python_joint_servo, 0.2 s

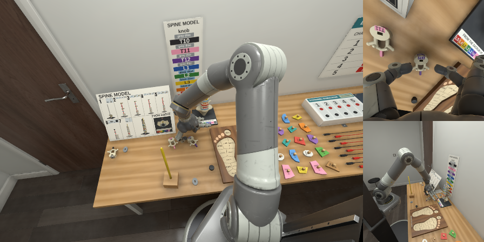R joints 56 38 36 115 -60 48 103, 484 -252 57, -4 -13 -99, -23 -96 14, 50, tips 0 -38 160, 30 122 159, 0 36 162, -30 122 159. Torso joints 710. Base. Camera 122 156 858, 46 -44 -77, -76 -64 -8
arm.servo_j([0.986, 0.664, 0.630, 2.012, -1.045, 0.837, 1.793])
arm.gripper.move(0.050)
arm.move_thumb(0.000, -0.038, 0.160)
arm.move_index(0.030, 0.122, 0.159)
arm.move_middle(0.000, 0.036, 0.162)
arm.move_ring(-0.030, 0.122, 0.159)
torso.move(0.710)
base.move(0.000, 0.000, 0.000)

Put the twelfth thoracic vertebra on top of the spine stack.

arm.servo_j([0.982, 0.669, 0.624, 2.013, -1.049, 0.829, 1.802])
arm.move_thumb(0.000, -0.038, 0.159)
arm.move_index(0.030, 0.125, 0.157)
arm.move_ring(-0.030, 0.125, 0.156)
